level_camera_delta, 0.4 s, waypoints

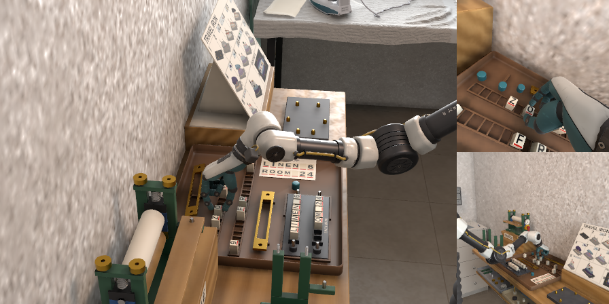R -32 972 1281, -3 98 -21, -99 0 14, 9, tips 15 29 124, 16 63 126, 7 43 74, -10 40 66, -21 39 60. Base. Camera 1874, 0 54 84, 100 1 0

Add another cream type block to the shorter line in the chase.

R500506500501500500491t500502500i501495499m500500500l500500499 B500499500
